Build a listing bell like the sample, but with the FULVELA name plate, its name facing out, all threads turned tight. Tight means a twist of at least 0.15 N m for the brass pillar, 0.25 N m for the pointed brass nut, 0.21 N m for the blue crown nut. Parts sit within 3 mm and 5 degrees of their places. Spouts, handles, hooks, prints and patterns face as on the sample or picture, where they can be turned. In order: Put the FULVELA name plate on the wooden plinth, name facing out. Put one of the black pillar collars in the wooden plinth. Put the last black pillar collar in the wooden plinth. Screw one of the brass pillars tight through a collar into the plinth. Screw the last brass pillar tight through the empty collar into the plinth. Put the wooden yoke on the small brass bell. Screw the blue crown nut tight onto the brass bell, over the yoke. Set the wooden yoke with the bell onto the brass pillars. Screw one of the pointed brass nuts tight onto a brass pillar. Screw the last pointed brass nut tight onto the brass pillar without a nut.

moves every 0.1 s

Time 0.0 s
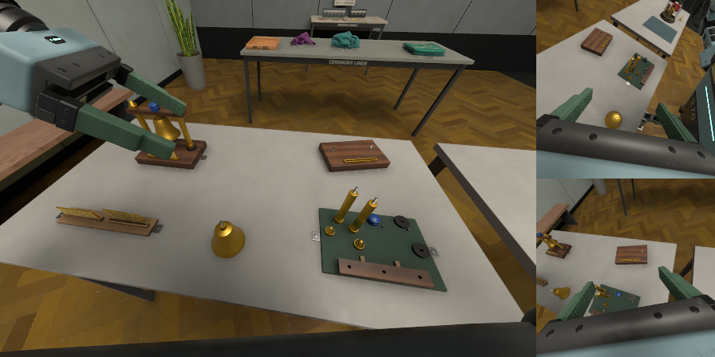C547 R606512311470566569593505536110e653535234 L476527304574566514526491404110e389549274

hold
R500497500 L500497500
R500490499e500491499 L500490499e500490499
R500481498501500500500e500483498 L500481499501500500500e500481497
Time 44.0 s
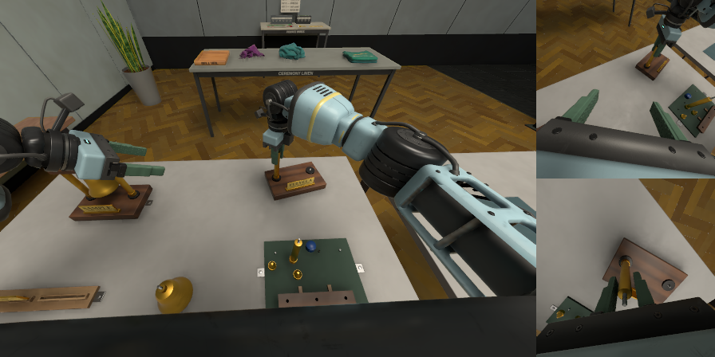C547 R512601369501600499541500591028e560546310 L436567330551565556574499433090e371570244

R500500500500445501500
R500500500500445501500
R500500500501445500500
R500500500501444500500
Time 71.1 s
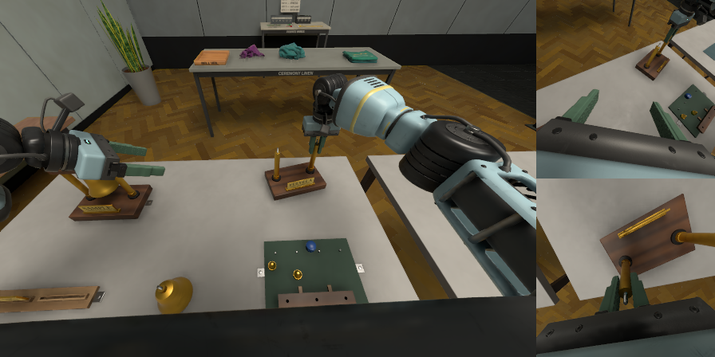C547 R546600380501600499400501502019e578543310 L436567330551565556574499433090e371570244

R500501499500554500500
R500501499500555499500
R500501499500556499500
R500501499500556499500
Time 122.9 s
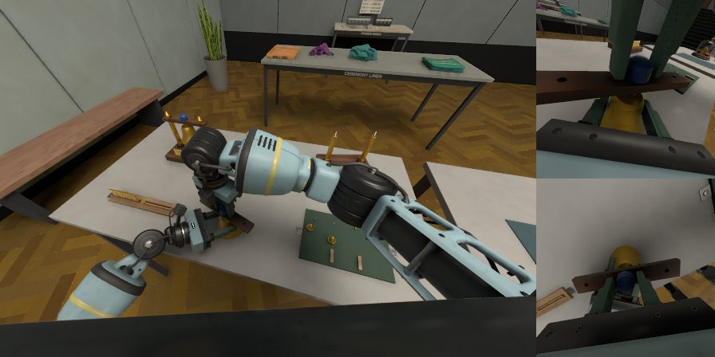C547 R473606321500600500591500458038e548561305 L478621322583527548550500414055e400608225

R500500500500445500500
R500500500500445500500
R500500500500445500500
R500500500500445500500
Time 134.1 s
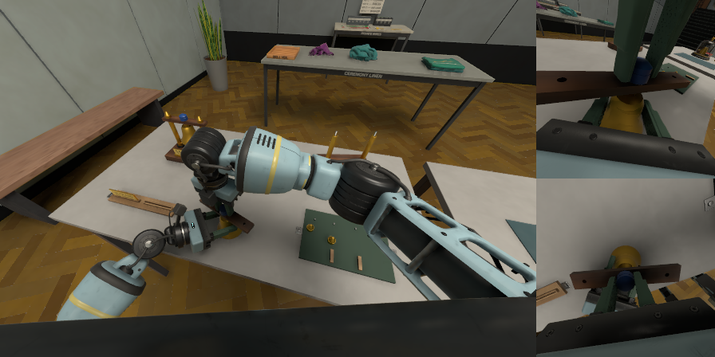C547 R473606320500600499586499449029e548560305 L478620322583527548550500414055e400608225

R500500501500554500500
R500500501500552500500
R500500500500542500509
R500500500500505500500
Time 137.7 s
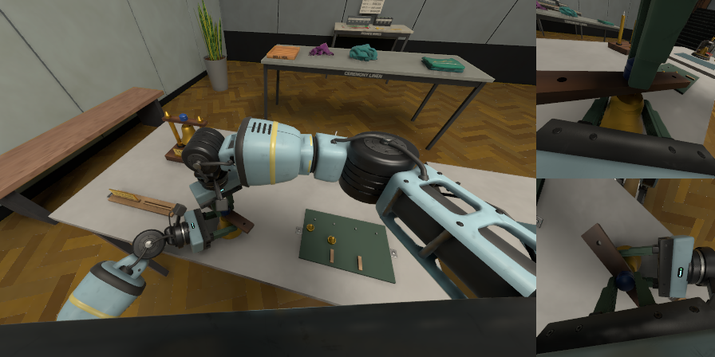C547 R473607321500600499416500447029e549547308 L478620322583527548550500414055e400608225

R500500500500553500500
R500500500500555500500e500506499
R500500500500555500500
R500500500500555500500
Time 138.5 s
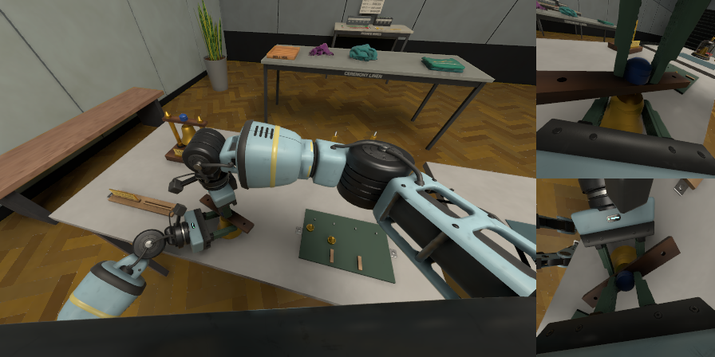C547 R474607321500600500453500588029e550551307 L478621322583527548550500414055e400608225

R500500500499555500500
R500500500500555500500
R500500500500555500500
R500500500499555500500e499509498
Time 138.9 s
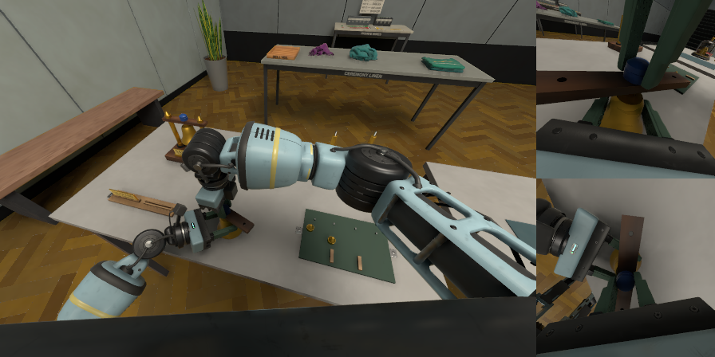C547 R474607321500600500534500594029e550553307 L478621322583527548550500414055e400608225

R500500501499555500500
R500500501500553500500
R500500500500541500500
R500500500500529500492
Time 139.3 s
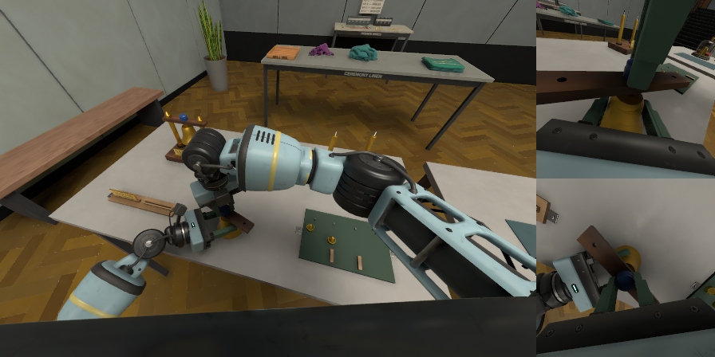C547 R474607321500600500588500547029e549556306 L478621322583528548550500414055e400608226

R500500501500525500500
R500500501500524500500
R500500501500519500500
R500500501500514500500
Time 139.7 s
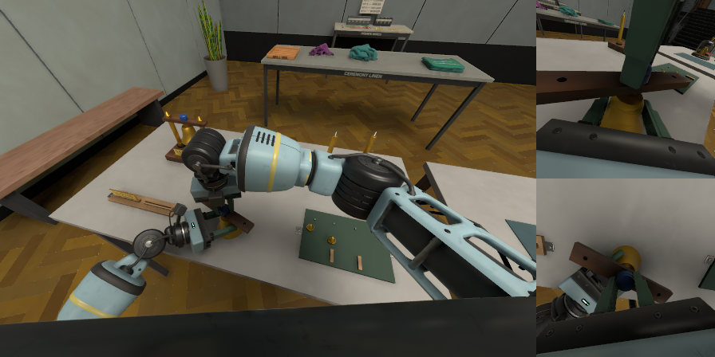C547 R473607321500600500599500514029e549557306 L478621322583527548550500414055e400608226

R500500501500511501500
R500500501500510501500
R500500501500510500500
R500500501500511500500
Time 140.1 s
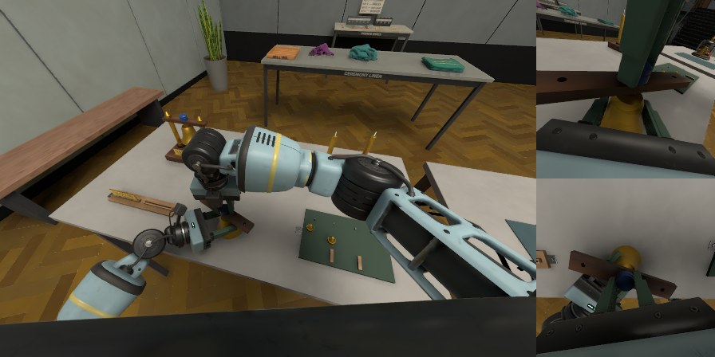C547 R473607321500600500600500498029e549557306 L478621322583528548550500413055e400608226

R500500501500511500500
R500500501500510501500
R500500501500508501500
R500500501500506500500
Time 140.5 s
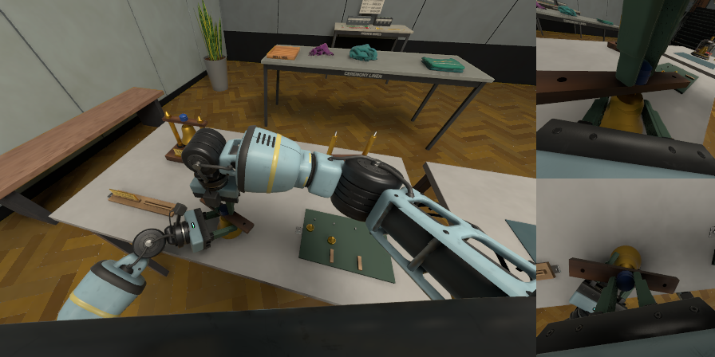C547 R473607321500600500599500484029e549558306 L478621322583528548550500413055e400608226

R500500500500499500500 L500500500500500500500
hold
hold
hold
hold
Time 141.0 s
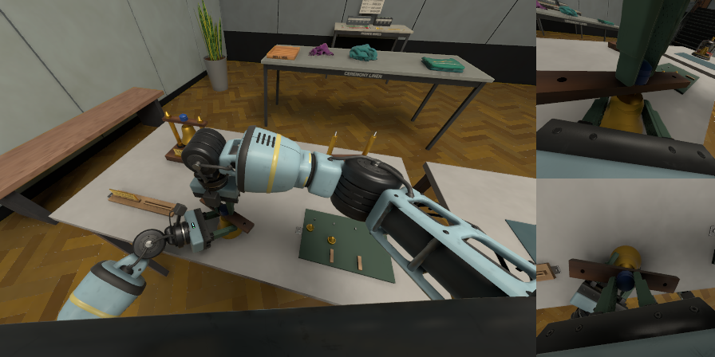C547 R473607321500600500599500484029e549558306 L478621322583528548550500414055e400608225

R500500500500503500500
R500500500500507500500
R500500500500507500500
hold
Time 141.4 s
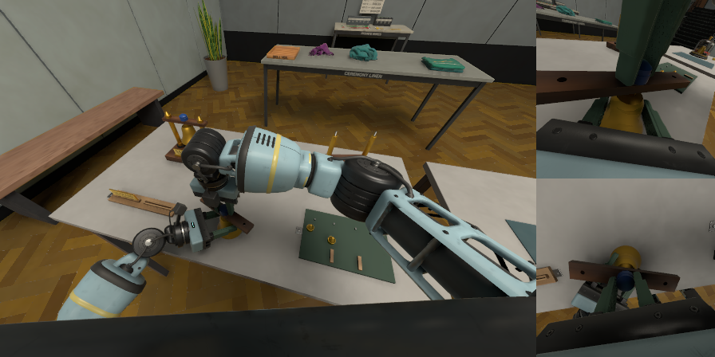C547 R473607320500600500598500479029e549558305 L478621322584527547549500413055e400608226

hold
L500500500500499500535
hold
hold
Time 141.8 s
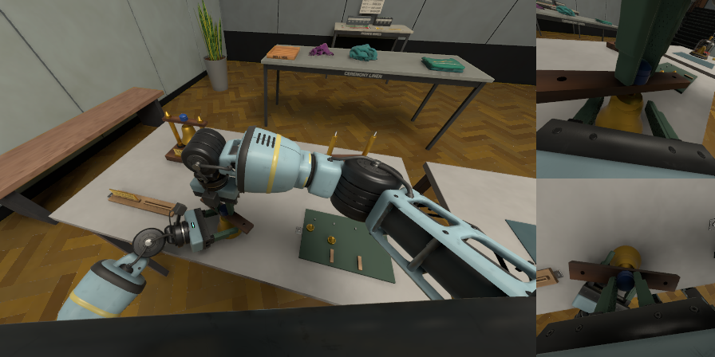C547 R473607321500600500597500477029e549558305 L478621322584527547549500413078e400608226

R500500500
L499500500
L492498496
L483495491
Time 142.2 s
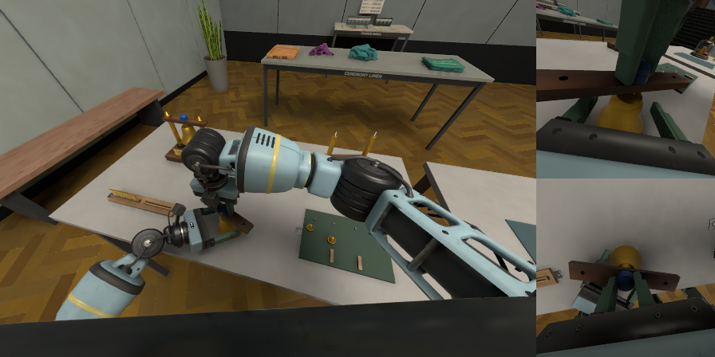C547 R473607321500600500597499477029e548558305 L476620321584527548549500413090e399608225

L470490483499500502500
L460486478497500505500
L458486477495500508500
L462487479494500510500
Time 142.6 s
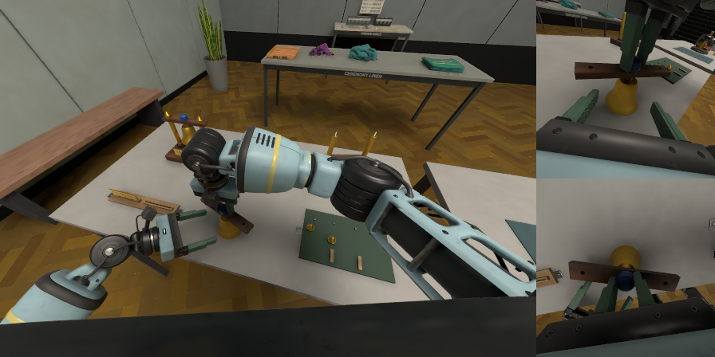C547 R473607321501600500597499477029e549558306 L461615313581535547550499413090e385597216

L472490484495500509500
L482494490496500507500
L491497495
hold
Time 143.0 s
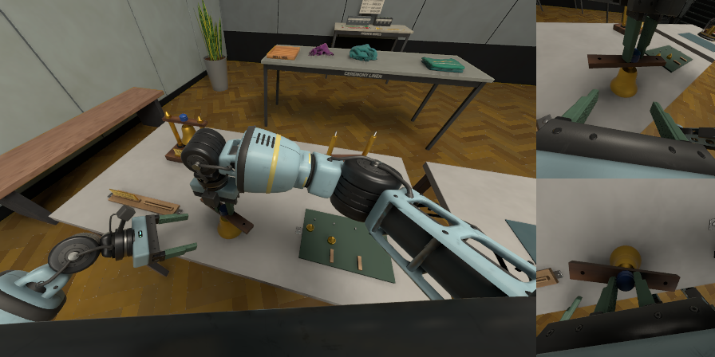C547 R473607321501600500597499477029e548558305 L452612307577546544550499414090e377587213

hold
hold
R500492500
R500482500
R500469500
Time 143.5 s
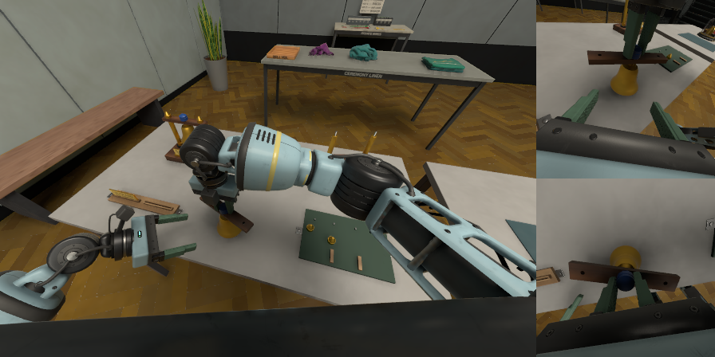C547 R473604321500600500597500477029e548556306 L452612307577546544550499414090e377587213

R500462499e499476504
R499466500e500473504
R500476500e500479503
R500488500
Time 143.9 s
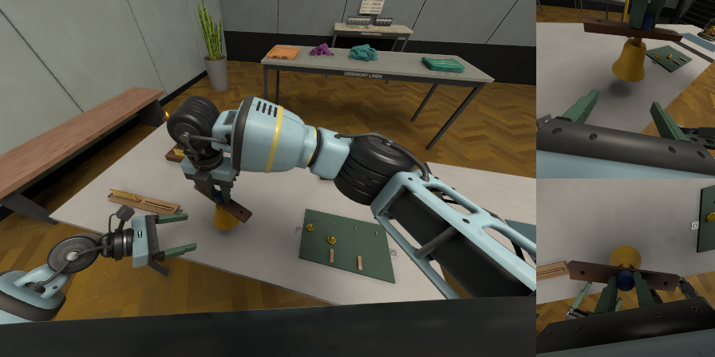C547 R473590321500600500597500477029e548547307 L452612307577546544550499414090e377587213

hold
hold
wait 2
B501500499
B502500497
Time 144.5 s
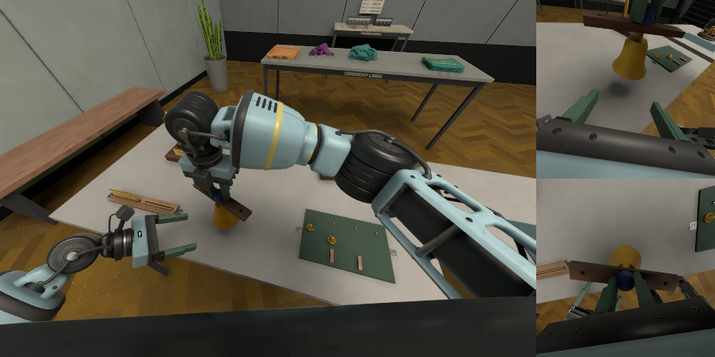C547 R473589321500600500597500477029e548546308 L452612307577546544550499414090e377587213

B503499496
B504499495
B505499494
B506499492
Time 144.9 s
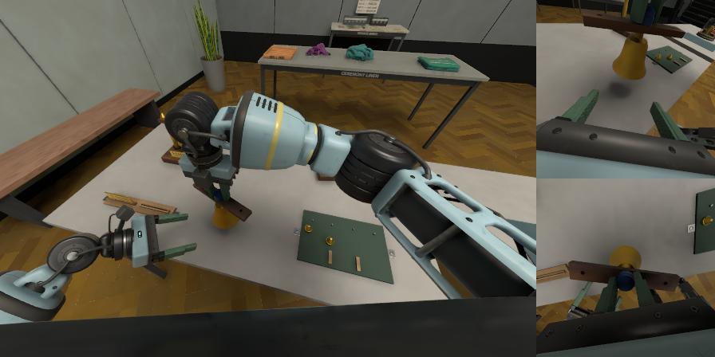C547 R473589321500600500597500477029e548546308 L452612307577546544550499414090e377587213

B507499491
B507499490
B508499490
B509499489
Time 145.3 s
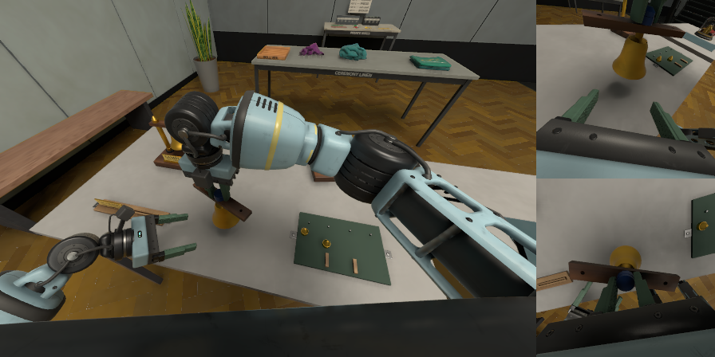C547 R473589321500600500597500477029e548546308 L452612307577546544550499414090e377587214

B509499488
B509498487
B510498487
B511498487
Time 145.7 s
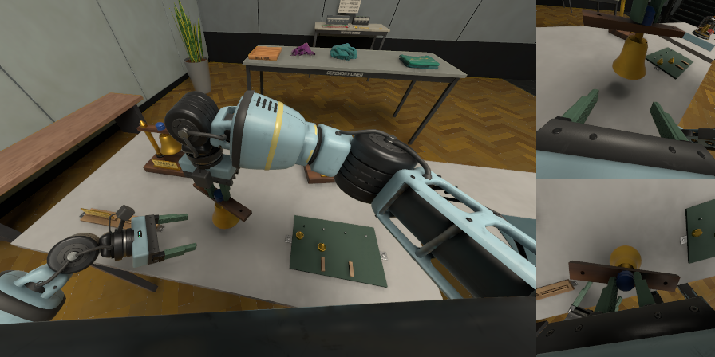C547 R473589321500600500597500477029e548546308 L452612307577546544550499414090e377587213

B511498486
B510499486
B510499486
B510498487
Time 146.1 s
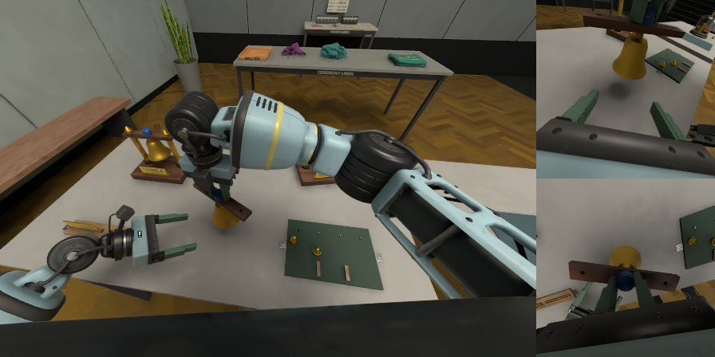C547 R473589321500600500597500477029e548546307 L452612307577546544550499414090e377587213

B510498487
B510498488
B509499488
B509499489
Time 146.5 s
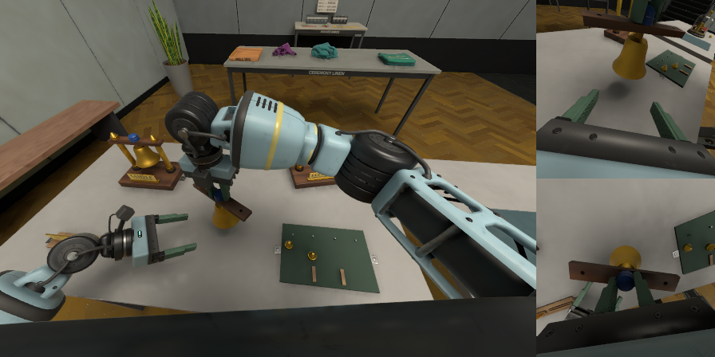C547 R473589321500600500597500477029e548546308 L452612307577546544550499414090e377587214

B508499489
B507499490
B507499491
B506499493
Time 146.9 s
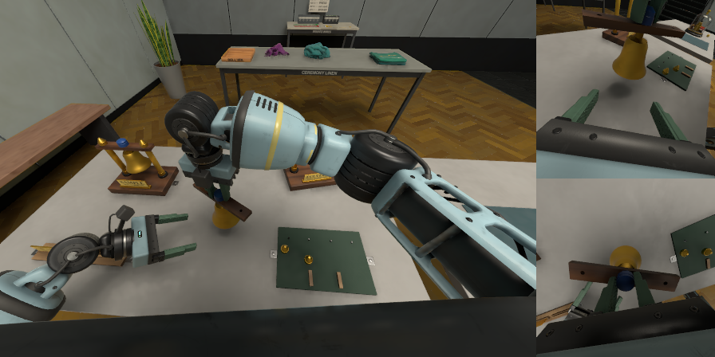C547 R473589321500600500597500477029e548546308 L452612307577546544550499414090e377587214

B505499494
B504499495
B503499496
B502500497
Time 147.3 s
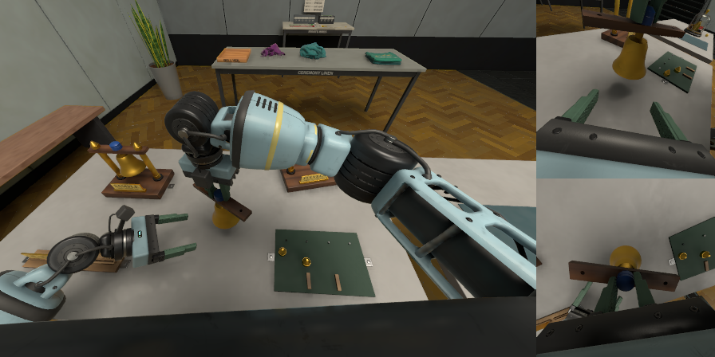C547 R473589321500600500597500477029e548546307 L452612307577546544550499414090e377587213

hold
L500500500 B505499493
B515497480
B525496468
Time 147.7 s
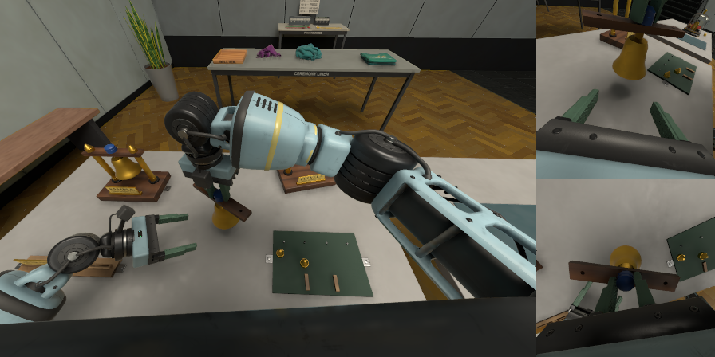C547 R473589321500600500597500477029e548546309 L452612308577546544550500414090e377587215

B526496467
B516497480
hold
hold
